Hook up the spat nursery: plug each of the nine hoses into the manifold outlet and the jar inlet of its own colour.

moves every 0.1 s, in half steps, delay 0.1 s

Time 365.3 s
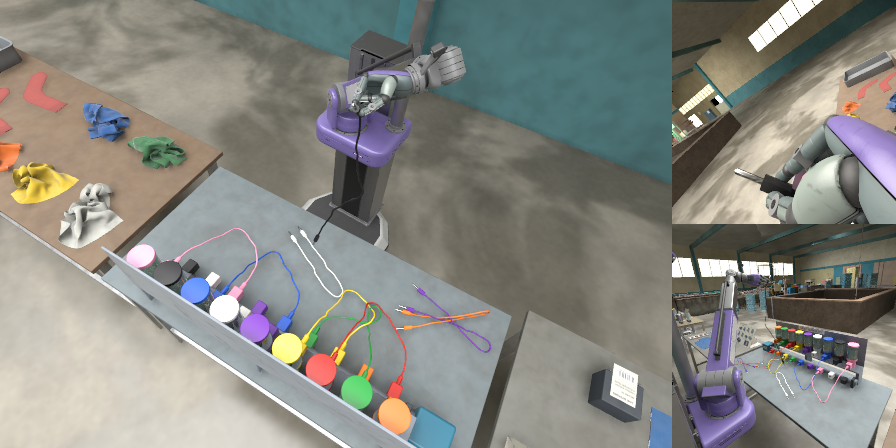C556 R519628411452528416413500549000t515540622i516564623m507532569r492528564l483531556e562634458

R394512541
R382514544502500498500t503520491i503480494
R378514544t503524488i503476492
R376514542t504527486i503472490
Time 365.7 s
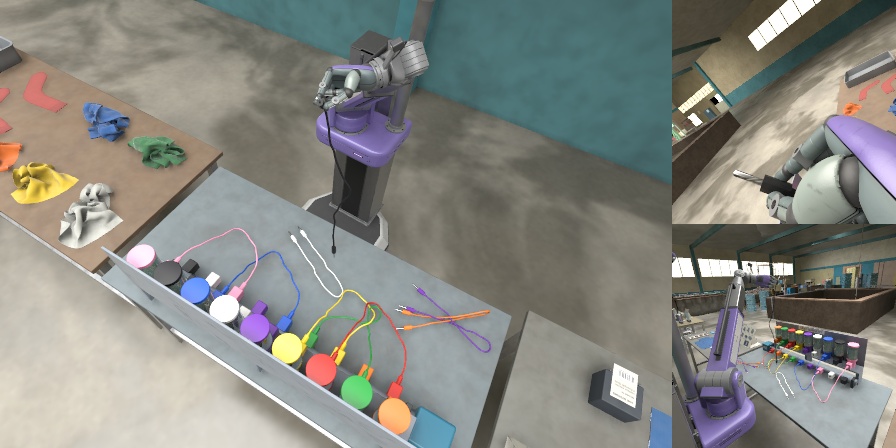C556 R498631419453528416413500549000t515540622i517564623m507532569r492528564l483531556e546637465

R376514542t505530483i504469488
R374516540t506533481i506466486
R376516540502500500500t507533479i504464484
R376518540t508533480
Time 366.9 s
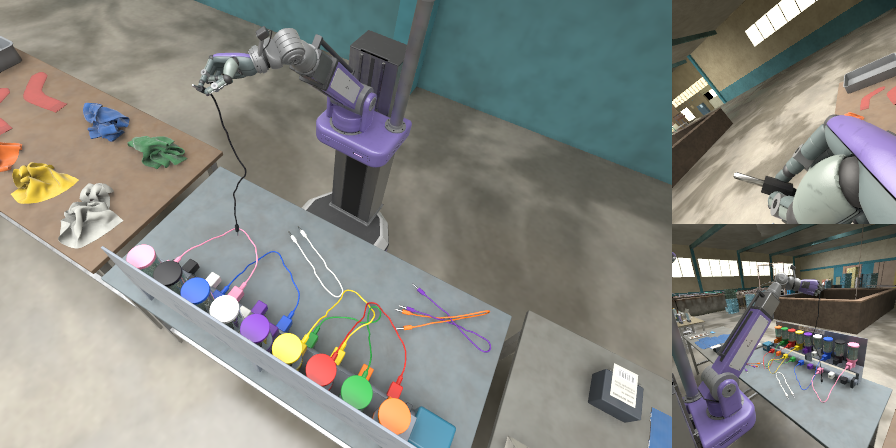C556 R426644444454533418413500549000t513541621i516564622m507532569r492528564l483531556e487648487

R383542526
R392554517504502498500
R409574508504502496500
R430592502506502497500
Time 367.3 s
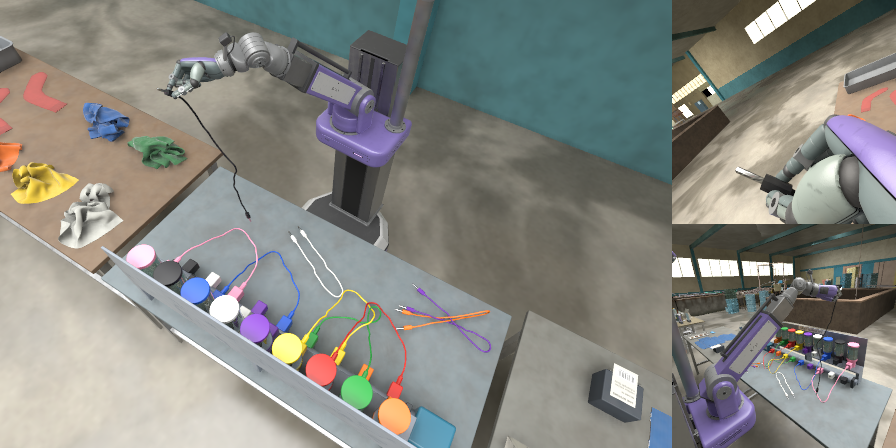C556 R404653448454535418413500549000t516541622i516564622m507532569r492528564l483531556e468654491

R460606501508502495500
R486614501513500493500
R516616505521500490500
R533612509527500486500
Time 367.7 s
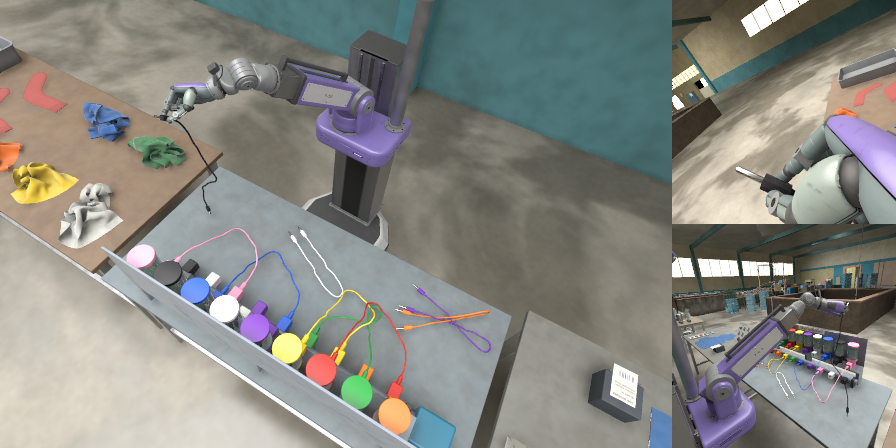C556 R397675449456542421413500549000t516541622i516564622m507532569r492528564l483531556e460668491

R547608510532500483500
R553608508536500479500
R554610506536500479500
R550610500534500481500
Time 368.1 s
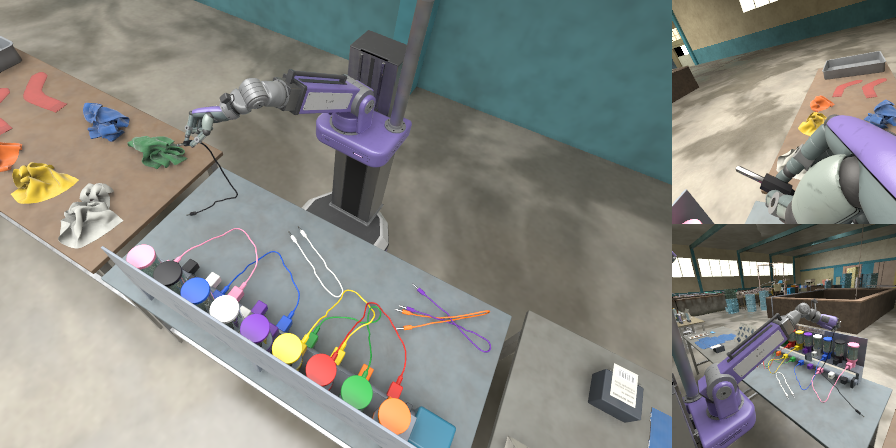C556 R407698450462563432413500549000t516541622i516564622m507532569r492528564l483531556e466680490

R541612491527500484500
R532614481523500488500
R522616472515500491500
R517616465509500493500
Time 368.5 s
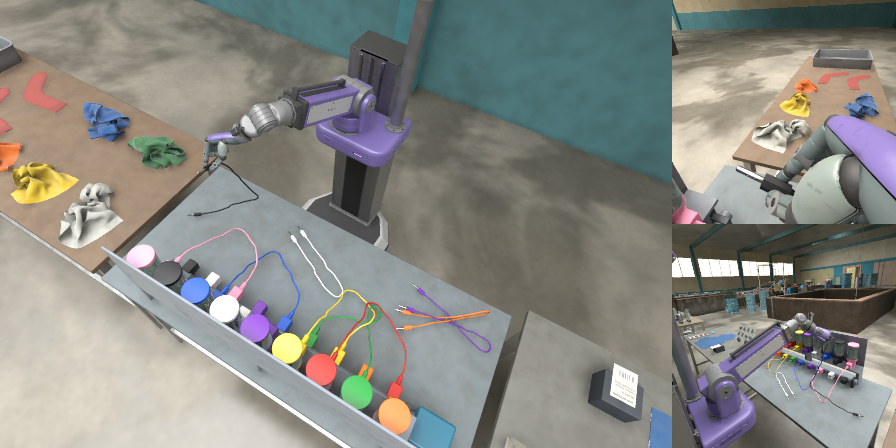C556 R415722448468577445413499549000t516541622i516564622m507532569r492528564l483531556e471692484

R513618463
R511618463504500496500
R505620464504500498500t505534479
R499618462504500496500
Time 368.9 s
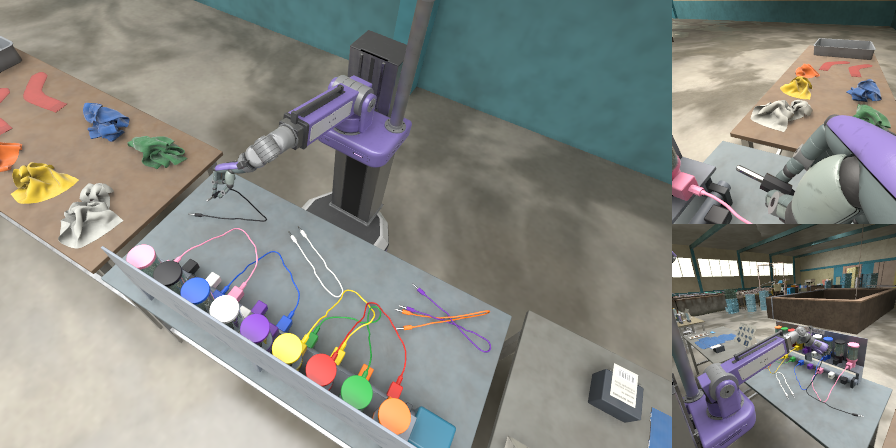C556 R418746440470580447413500549000t516541622i516564622m507532569r492528564l483531556e472710477

R493618459504498496500
R488614457504498496500
R483612458504500498500
R485610463
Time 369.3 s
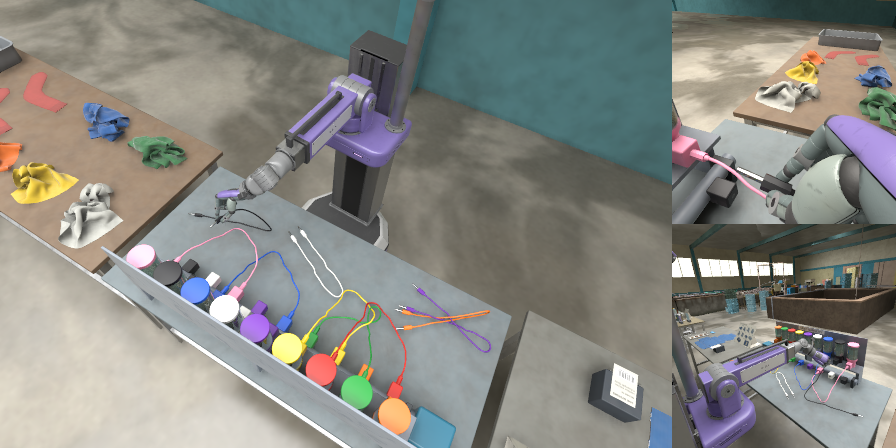C556 R416770432472581449413500549000t516541622i515564622m507532569r492528564l483531556e470728469

R488608471502500498500
R490606479
R491604485
R491600491
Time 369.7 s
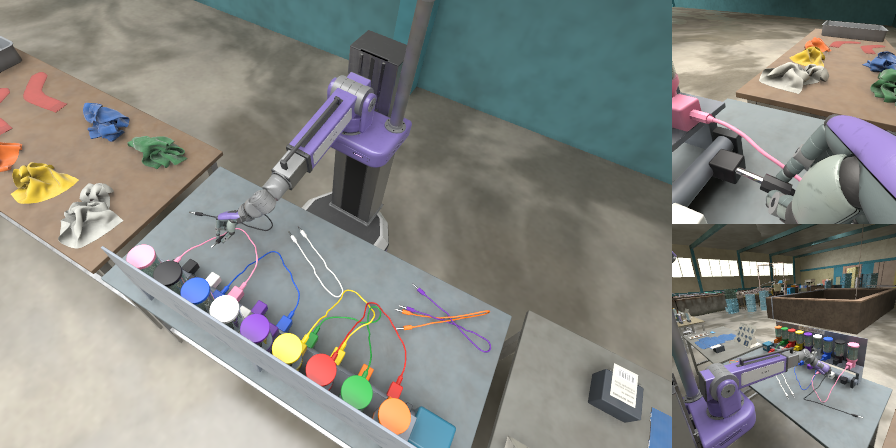C556 R413792426472582451413500549000t516541621i515564622m507532569r492528564l483531556e467746461

R484586497
R476570502
R465548509
R455532514
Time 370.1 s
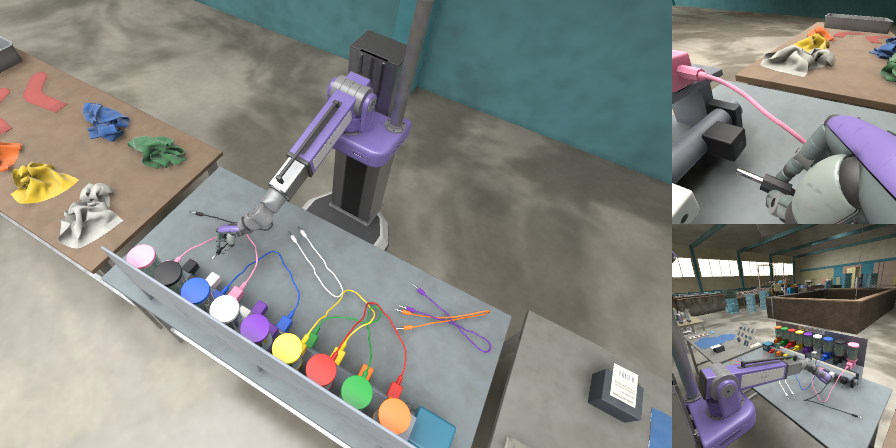C556 R409809425472582450413500549000t516541621i515564622m507532569r492528564l483531556e463761459

R448520518
R451514516t503527486i505472490
R455510512t502520491i503480494r500500498l501500500
R461506507t502516493i503484496
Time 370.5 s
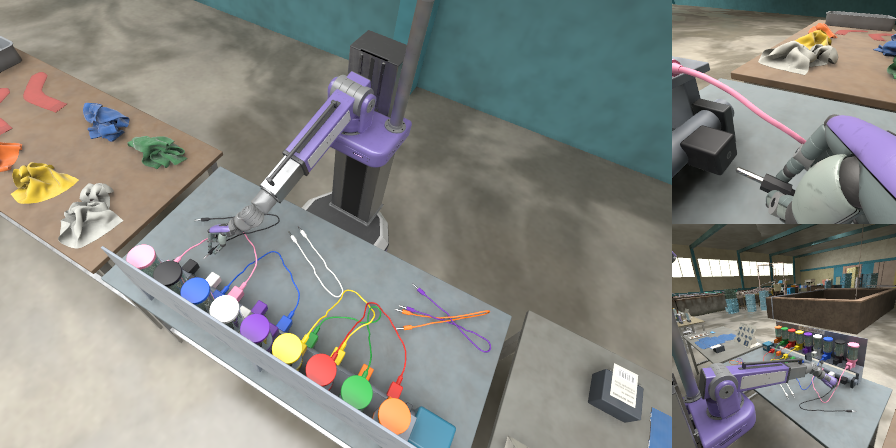C556 R400813428472582450413500549000t515540622i515564622m507532569r492528564l483531556e455766461

R474502504r500500499
R484500503
R492498501
hold
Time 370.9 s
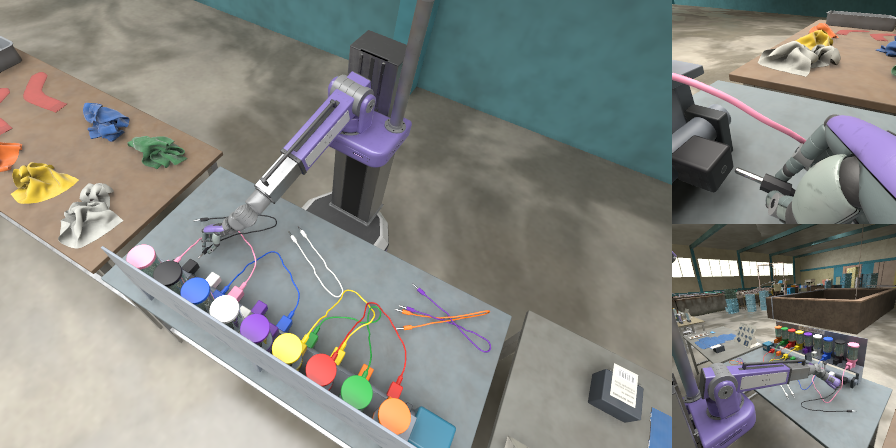C556 R395814429472582451413500549000t516540622i516565623m507532569r492528563l483531556e450767461

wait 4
R502498500
hold
hold
hold
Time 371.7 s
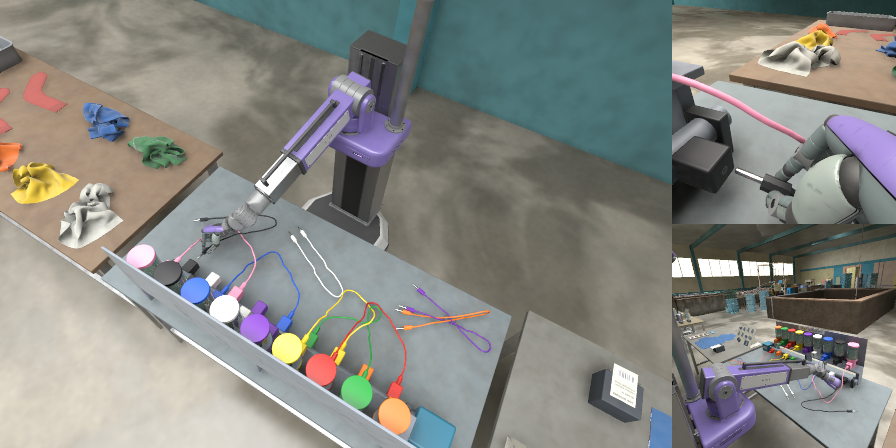C556 R395814428472582451413500549000t516540622i517565623m507532569r492528563l483531556e450767461

R500498500504500496500
R498496496510502495500
R499496494513502493500
R499496494513502493500
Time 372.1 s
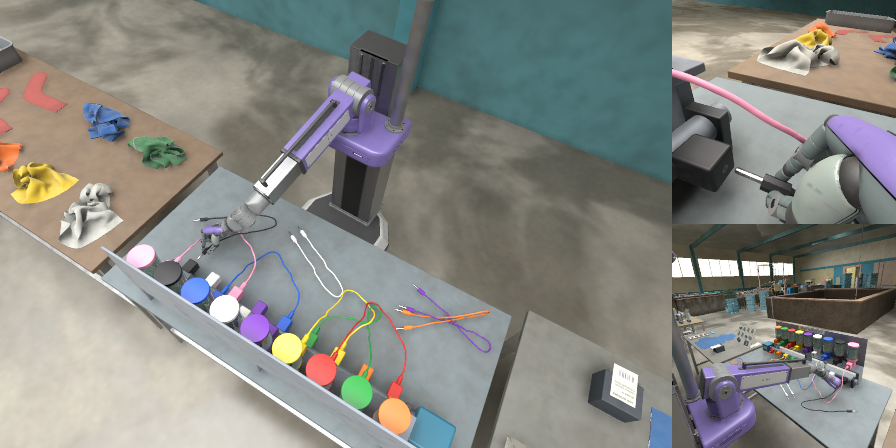C556 R395814428474585454413500550000t516540622i517565623m507532569r492528563l483531556e449766459

R496496496511502493500
R497496494510502495500
R497498494508502495500
R497498494508502497500
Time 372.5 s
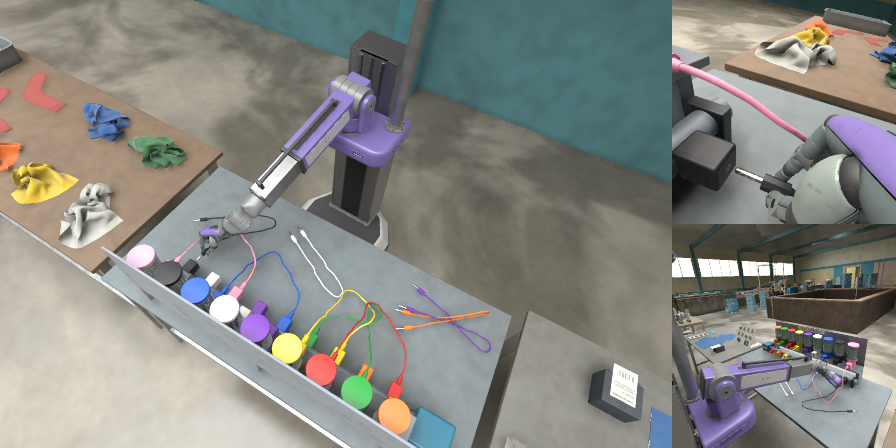C556 R394814427477589461414500551000t516540622i517565623m507532569r492528563l483531556e447764454

R495498494
R493498491
R493498487
R493498487
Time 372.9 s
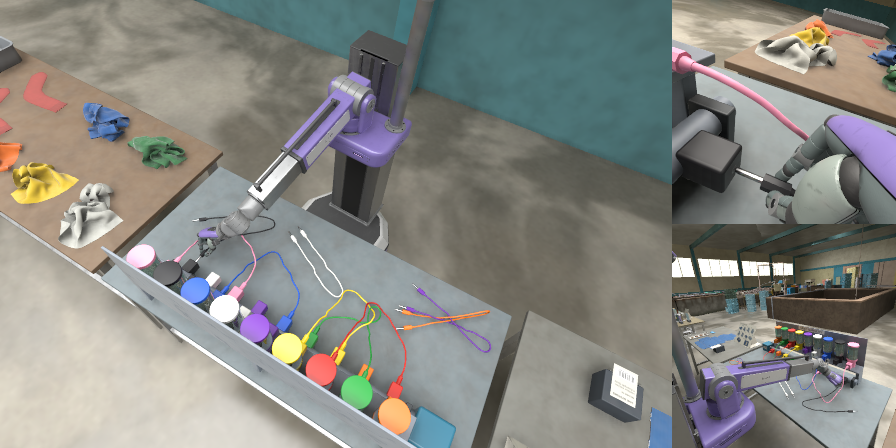C556 R393814425478591464415500552000t516540622i517565623m507532569r492528563l483531556e445763451

hold
R498496498t502520491i502479494l501500501
Rt503524488i503475492
Rt502522489i503477493
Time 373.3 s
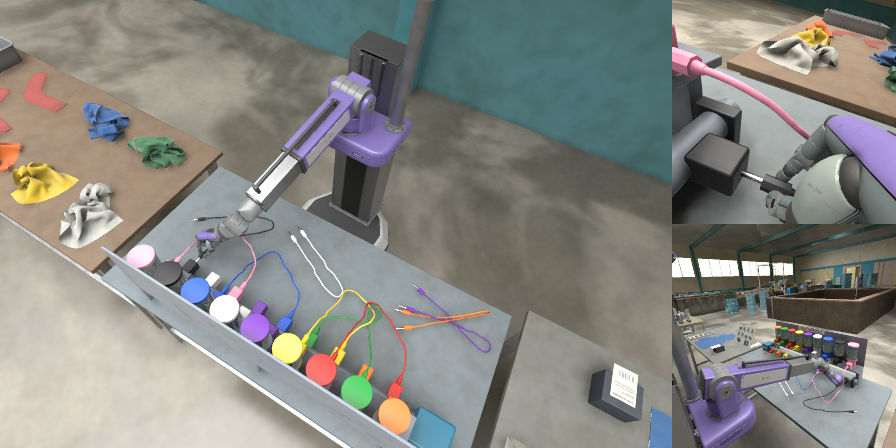C556 R392814423478591464415500552000t515540622i515564623m507532569r492528563l483531556e444764449

Rt502516493i503483496
R498498500t502519492i503480495
R496498496500502500500t502520491i503479494
R495498492500506500500
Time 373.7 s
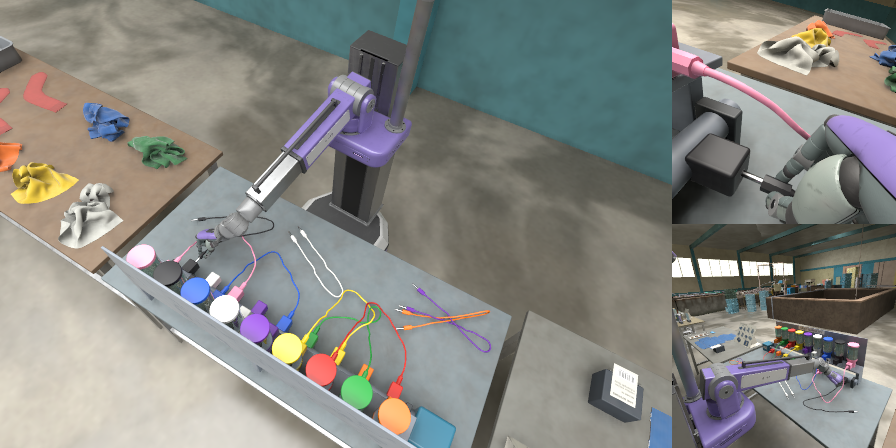C556 R392814423478591464415500552000t515539622i516563622m507532569r492528563l483531556e444763449

R495498488500512500500t503522490
R497498486500514500500t504526488i504475492
R497498484500514500500t505529484i505470489r500501499
R497498484498514500500t507532481i507465486
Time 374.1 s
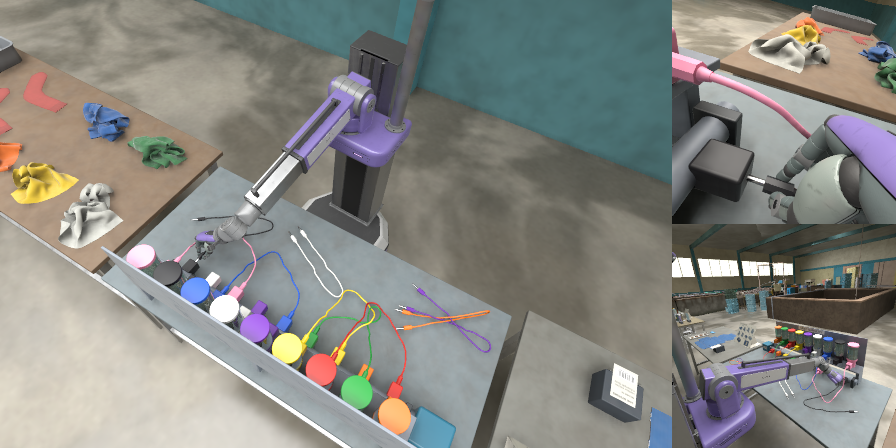C556 R391814421475591466419500559000t512541621i515565623m507533570r492528563l483531556e443764445

R497500484498512500500t509535478i508461483
R497500488t510537475i509457480
R497498492500496500500t510539473i509456478
R498498498500488500500
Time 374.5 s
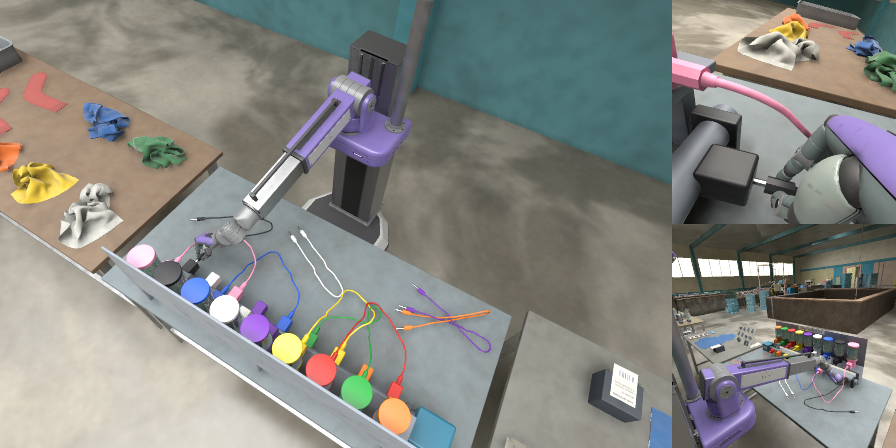C556 R391814420473591467423500564000t511543621i515565623m507533570r492529563l483531556e442764440

R502498504500484500500t511538474
R503498506500484500500
R502498504
hold
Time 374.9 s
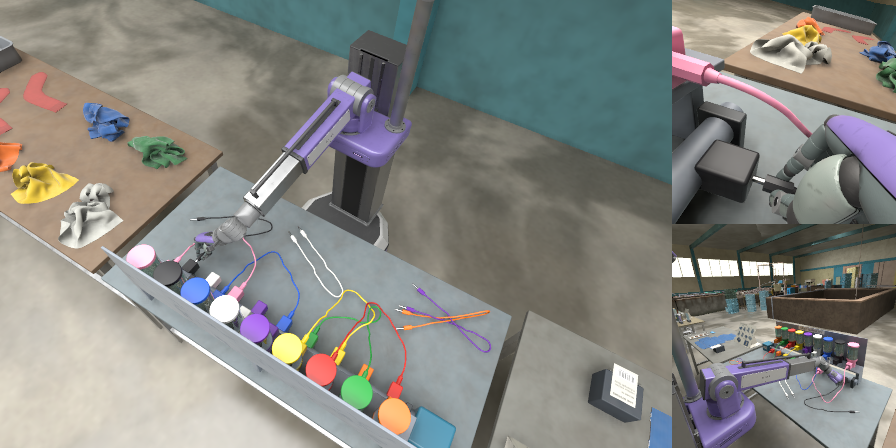C556 R391814420476591465418500557000t513543621i515565623m507533570r492529563l483531556e443764444

hold
R502498502498498502500t507533480i507462484
Rt505525487i505470490
Rt504518492i503479494
R502498504500500498500t503513494i502484496
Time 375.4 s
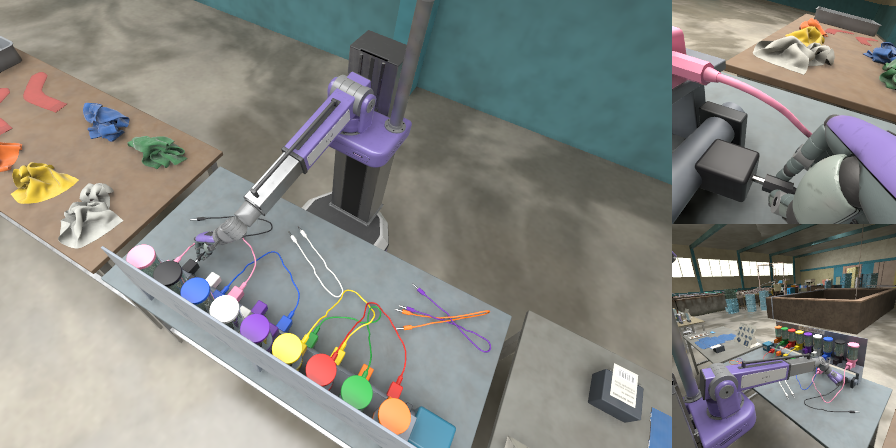C556 R391814421475590464417500556000t514542621i516565623m507533570r492529563l483531556e443764445

R501500510498498500500t502510496i501487497
R503500516496496502500t502508497i502490498
R506502525492494505500t501507498i501492499m500500501r499500500l501500502
R506502529487492507500t501507498i501494499m500500503r499500501l501500504
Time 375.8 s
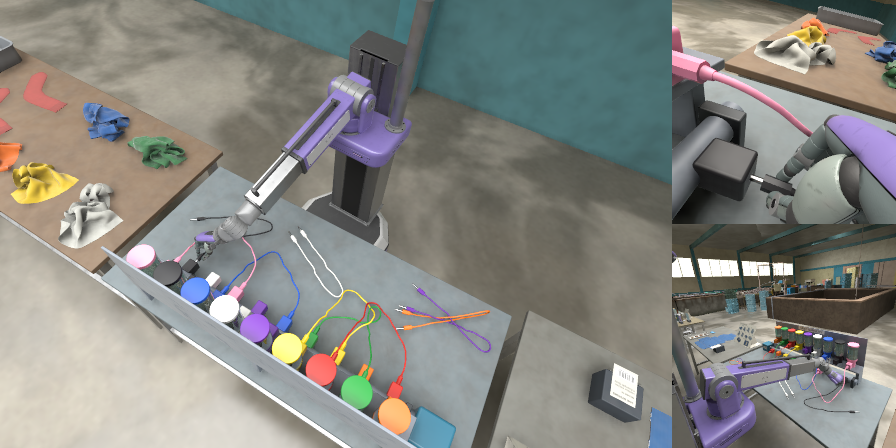C556 R391814421476590463416500555000t515540622i515565623m507533570r492529563l483531556e443764447

R506502529487490509500t500506498m500500505r499501503l500500505
R504502524487490507500i500496499m500501506r500501503l500501505
R503502516490494505500t499506498m500501505r500501503l500501505
Rm500501505r500500503l501501505
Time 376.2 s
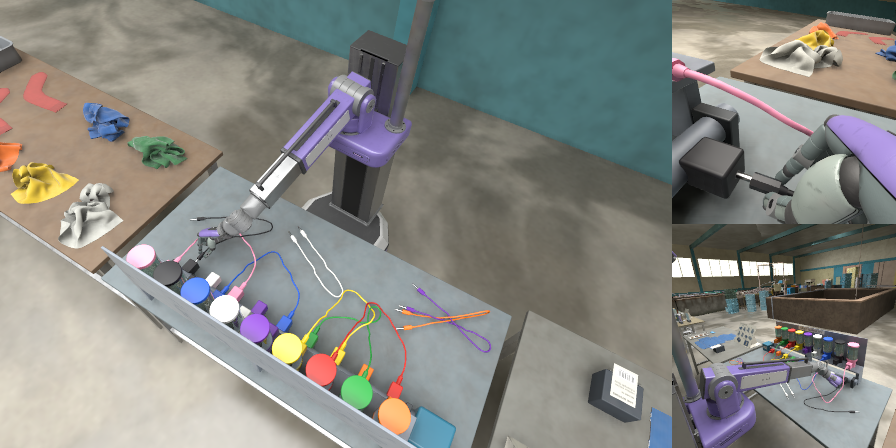C556 R392815425474585454413500550000t517538623i516564623m507533574r492530568l483531560e446767456

Rt498506498i500497500m500501504r500500503
Rm500501503l501500503
Rm500501503r500500501l500500503
hold
Rt498506498i500498500r499500500
Rt499510496i501493499
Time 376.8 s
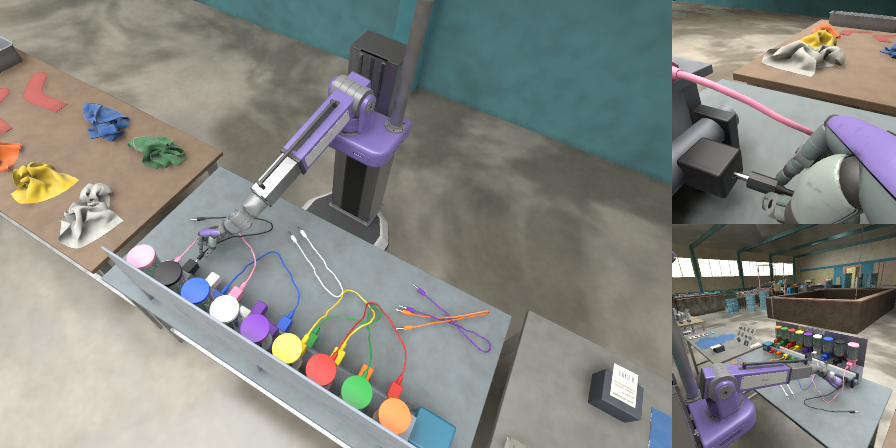C556 R392815426473583452413500549000t517538623i515564622m507534581r492530573l482531565e447767458

R500498506t499516493i502487497m500499499r500500498l501500499
Rt500522490i503482495m500499496r500499496l501500497
R500498506502500500500i503482495l502500496
Rm500499496r500499496l501500496
Rm500499496r500499496l501500496
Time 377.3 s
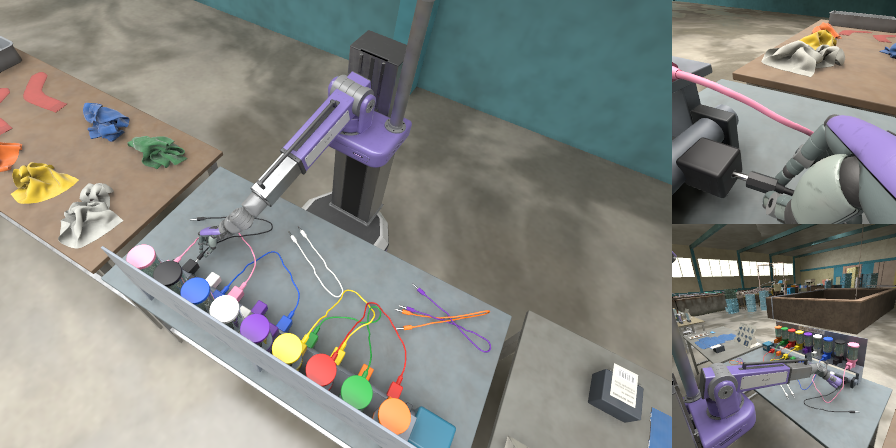C556 R392815426473584452413500549000t518539623i516562622m507534578r492529571l483531563e447767458

Rm500499496r500499496
Rm500499496r500500496l500500497
Rm500500496r500500496
Rt500524489i503479494
R498498500t502530484i505472490l501500500
R496498496t502532483i505471489
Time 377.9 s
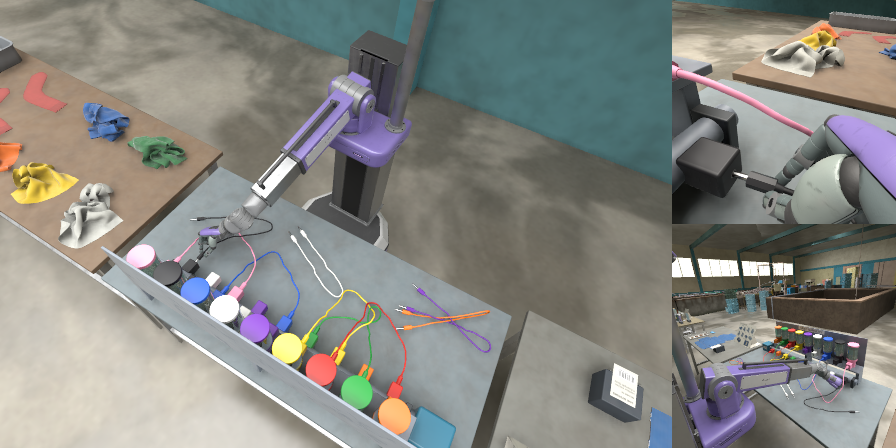C556 R392815426473584452413500549000t518539623i516562622m507533571r492528565l483531557e447767458

R497498490i505471488m500500499
R497498486t502533482r500501498
R497500484
R498500482
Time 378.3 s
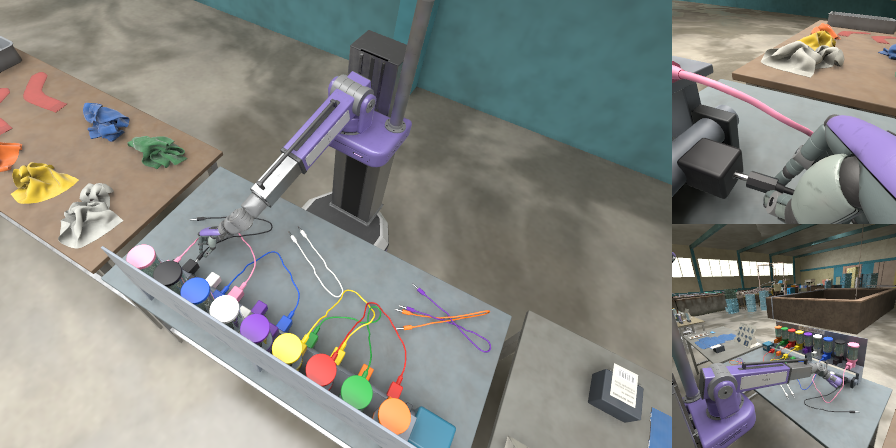C556 R392815425473584453413500549000t517540623i516562622m507533570r492529564l483531557e447767456

R498500480
R496502480
R496500480
R494502479
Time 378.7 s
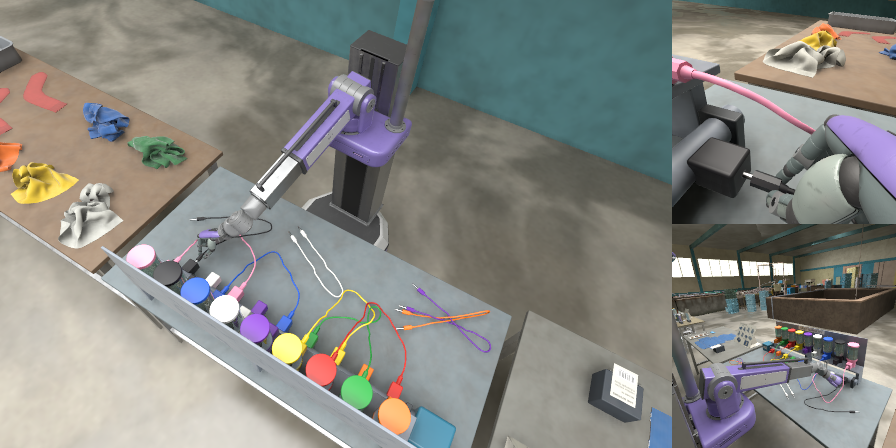C556 R392815423473584453413499550000t515541622i516565623m507533570r492529564l483531557e446768454

R492502479
R488502481
R488500479
R488500479
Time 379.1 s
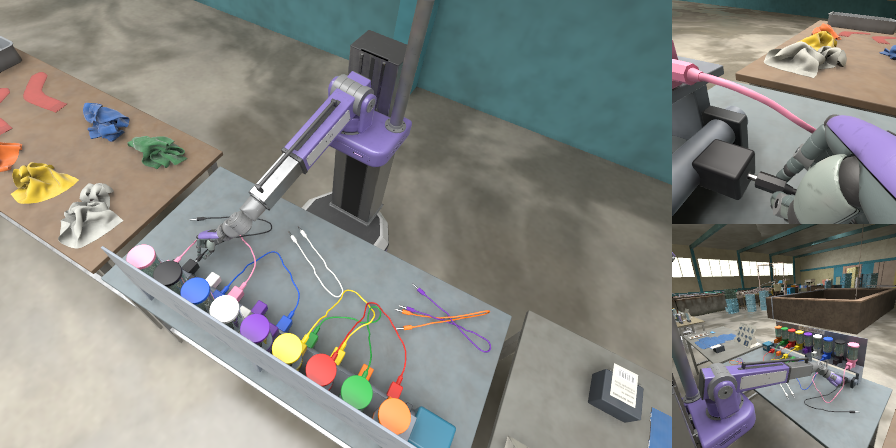C556 R391814422473584453413500550000t511542621i516565623m506533570r492529564l483531557e445767453

R490500479
R492502479
hold
hold
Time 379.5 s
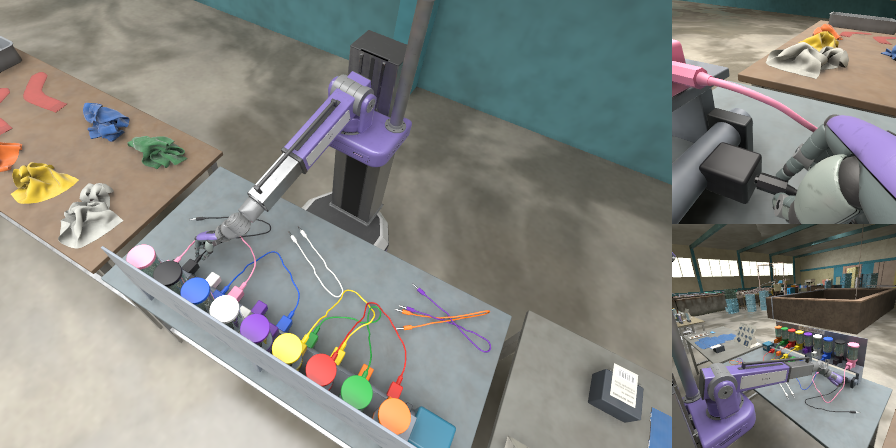C556 R390814420473584453413500550000t509542621i516565623m506533571r492529564l483531557e445767451

hold
R498502498500498500500
R496502498
R494502498
R494502501
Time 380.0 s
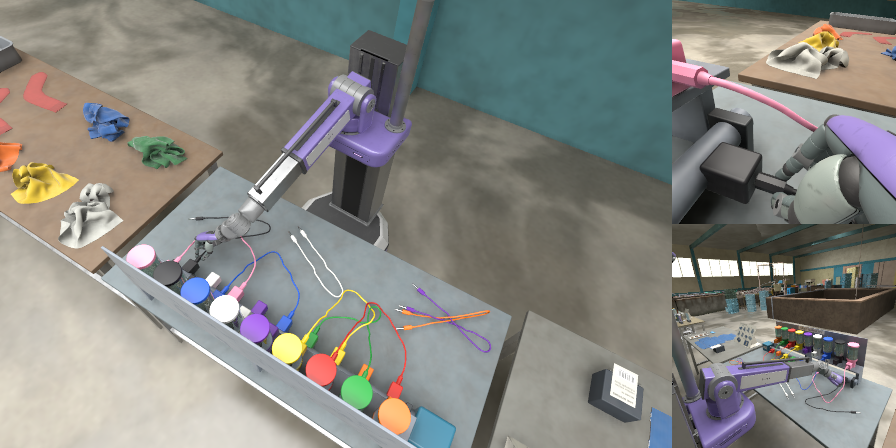C556 R390814420473584453413499550000t510542621i517565623m506533570r492529564l483531557e445767451

R494502503
R494502503
hold
hold
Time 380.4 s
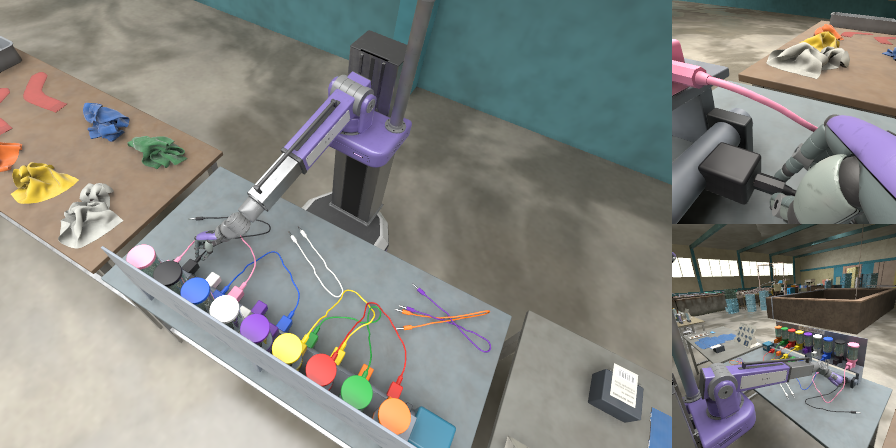C556 R390814421473584453413499549000t511541622i517564623m506533570r492529564l483531557e444767452

R496502504498498500500t506524489i502475492
Rt506519492i502481495
Rt505515494i502485496
Rt505513495i502489497
R500502506t504512496i500492498
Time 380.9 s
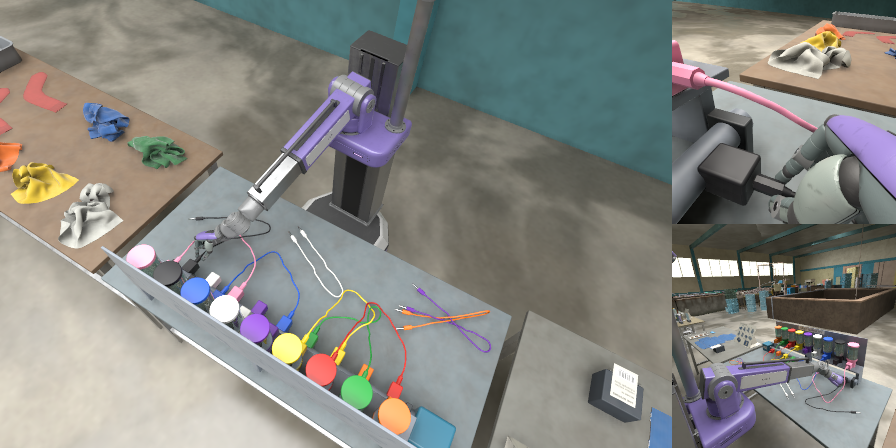C556 R390814421473584452413500549000t511539623i517563622m506533570r492529564l483531557e444767453

R501502510t504511497i500494499m500500501r499500500l501500502
R503500514t504510497i500495499m500500503r499500501l501500504
R503500514t502509497m500500505r499500503l501500505
R503500514t501509497i500496499m500500506r500501503l500500505
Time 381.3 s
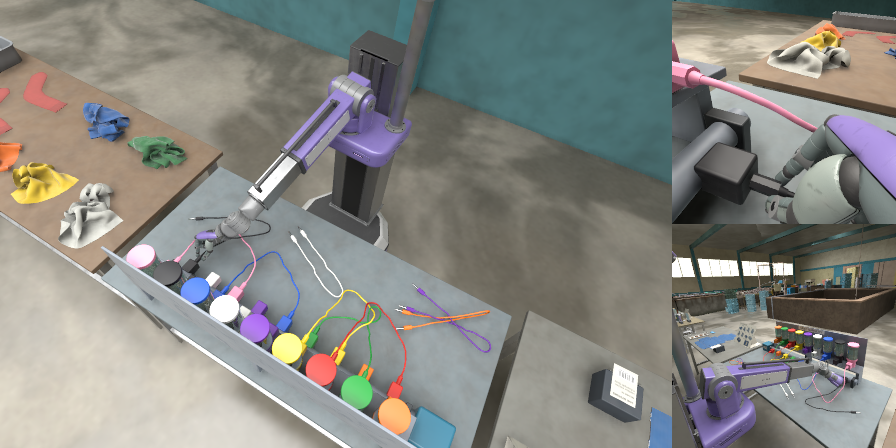C556 R390815422473584452412500548000t514537623i516563622m506533571r492529565l483531558e445767454

R503500514i500497499m500501505r500501503l500501505
Rm500501505r500501503l500501504
Rl500501504
R500498504t500506498m500501504r499500502
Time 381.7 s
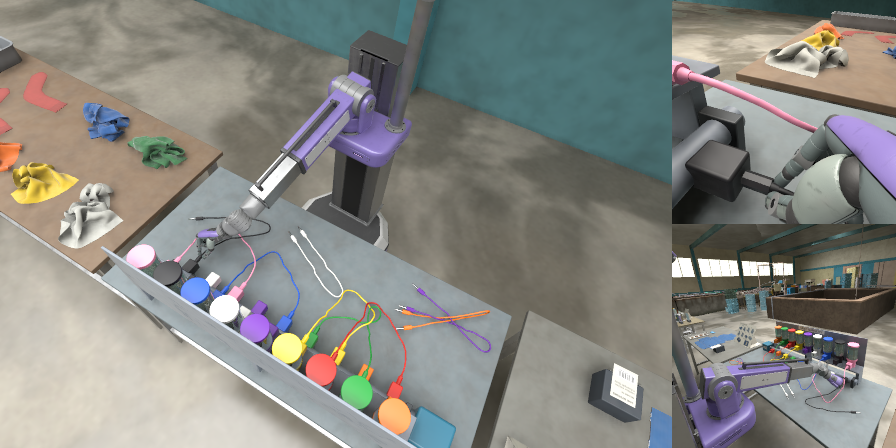C556 R391815424473584452412500548000t515540623i516560622m506533576r492530570l482531563e445768456

Rm500501504
Rm500501504l501500502
Rr500500501
hold
R498498500t500512495i501493498m500500503
R496496496t502522490i503483494m500500501r500500497l501500499
R495496492t504531483i505473489m500499497r500499496l501500497
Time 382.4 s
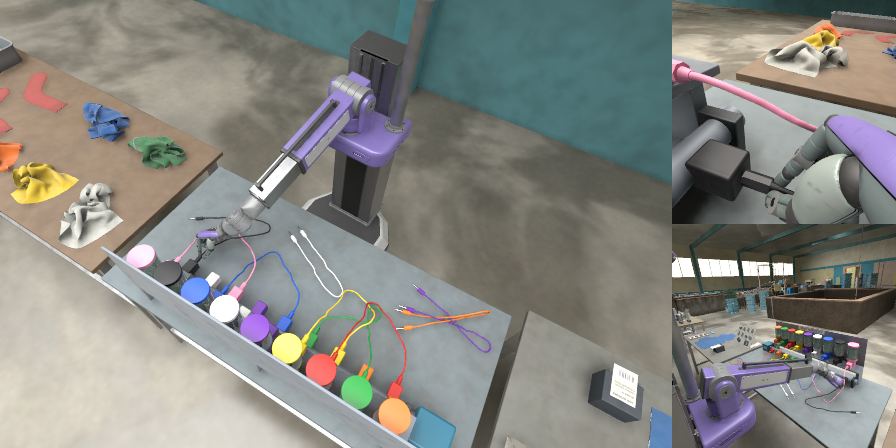C556 R391815423473584452413500549000t516541622i516559622m506534579r492530574l482531566e445768455

R495496488500500500500t504531483i505473489m501499496r500499496l501500496
R495496486m501499496r500499496l501500496
R498498482m501499496r500499496l501500496
R498498478t505531483i505473488m500499496r500499496l501500496
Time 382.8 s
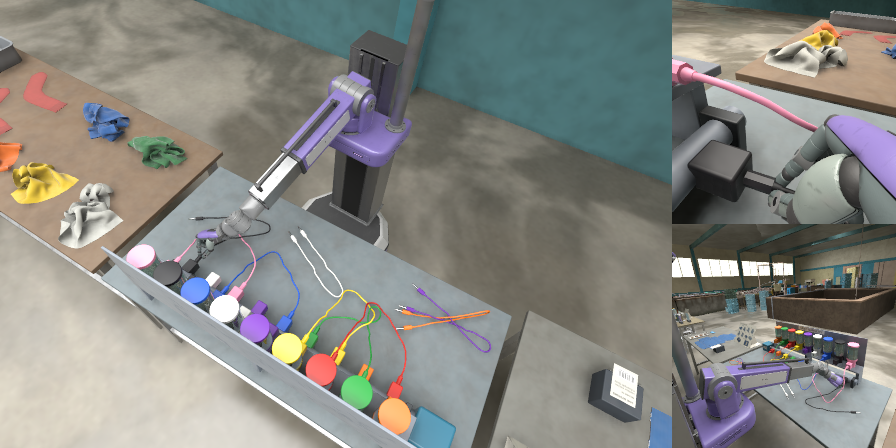C556 R391815423473584453413500549000t514543622i516559622m507534576r492529569l483531561e445768454

R496500476i505472488m500499496r500500496
R496500476
R494500473r500500497
R492500473
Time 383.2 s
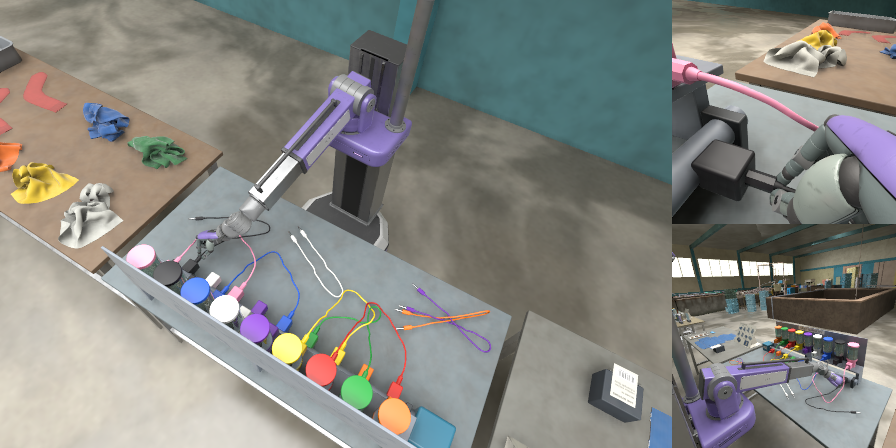C556 R391815422473584453413500550000t513544621i516560622m506535575r492529566l483531558e445768453

R488500473
R486498473
hold
R488496471
R490496471
